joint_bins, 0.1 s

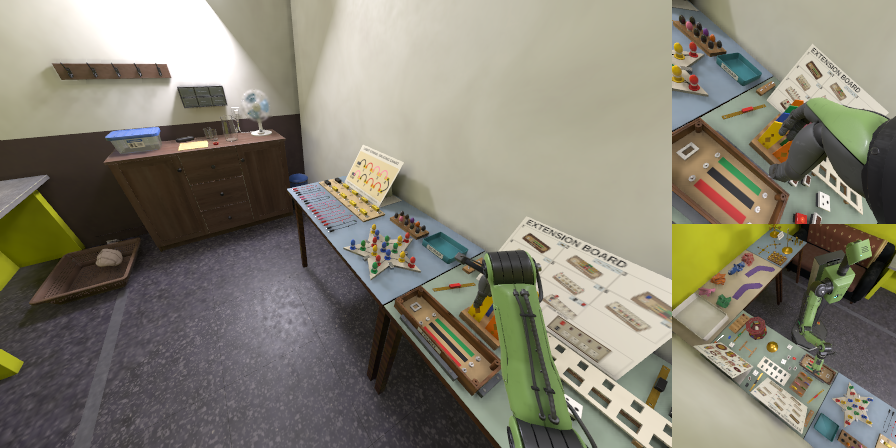R joints 29 24 105 -105 38, 560 -350 989, 1 2 -100, 71 -70 -1, 49, tips 15 15 124, 24 79 126, 6 79 126, -10 40 66. Torso joints 729. Base. Camera 138 9 1502, 81 8 -58, 10 -99 0

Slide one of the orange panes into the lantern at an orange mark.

128 134 118 132 135 107 128 129 128 128 127 128 128 128 128 128 128 128 128 128 128 128
